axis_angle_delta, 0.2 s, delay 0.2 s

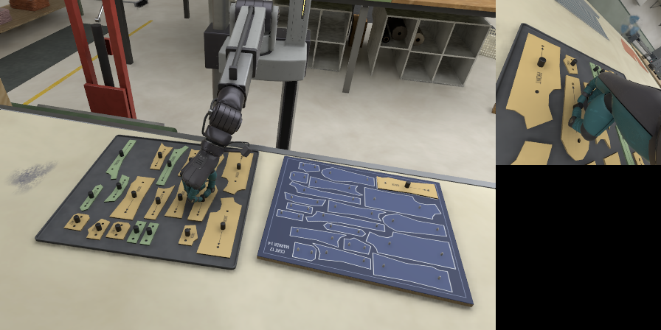R 783 -39 12, 0 0 -100, 85 -53 0, 0, tips 18 35 104, 19 59 104, 7 33 80, -8 30 72, -17 31 63. Base. Camera 1451 154 685, -78 -8 -62, -14 99 4

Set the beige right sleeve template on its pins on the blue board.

position: -0.6 1.5 3.2; rotation: -0.02 -0.04 1.00 2.8; gripper: 0.0; thumb: 0.0 0.2 -0.2; index: 0.1 -0.5 -0.3; middle: 0.0 -0.1 -0.5; ring: 0.0 -0.1 -0.5; little: 0.1 0.0 -0.3
